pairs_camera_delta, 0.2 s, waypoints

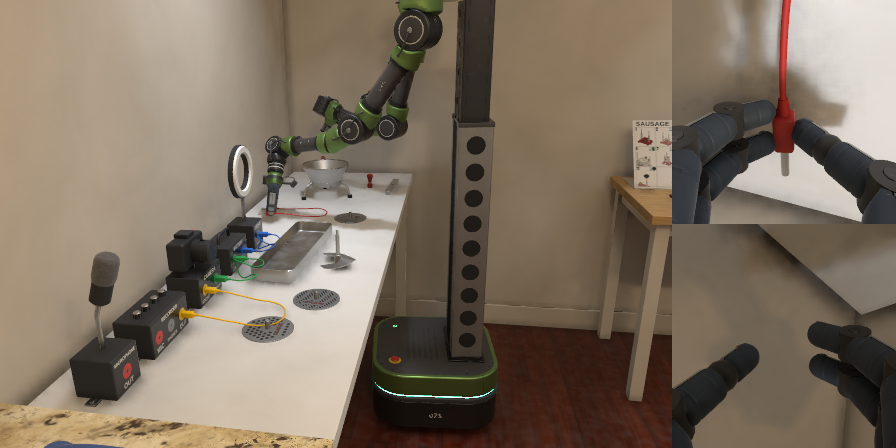R -19 -425 2659, -9 53 85, -80 46 -37, 31, tips 0 -25 146, 12 23 147, -12 23 147. L -243 -50 2110, -14 93 35, 6 36 -93, 8, tips 0 13 145, 12 -14 146, -12 -12 147. Base. Camera 653, -3 -95 -32

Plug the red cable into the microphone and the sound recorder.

R: position x=-65 y=+34 z=-52 rotation rx=-4.1 ry=-8.5 rz=-2.5 grip=-1 thumb thumb_x=+0 thumb_y=+0 thumb_z=+0 index index_x=+0 index_y=+0 index_z=+0 middle middle_x=+0 middle_y=+0 middle_z=+0 | L: position x=+3 y=-7 z=-13 rotation rx=+1.1 ry=-3.2 rz=-0.2 grip=-8 thumb thumb_x=+0 thumb_y=-22 thumb_z=-11 index index_x=+0 index_y=+17 index_z=-8 middle middle_x=+0 middle_y=+20 middle_z=-9 | base forward=+0 left=+0 turn_left=+0.0
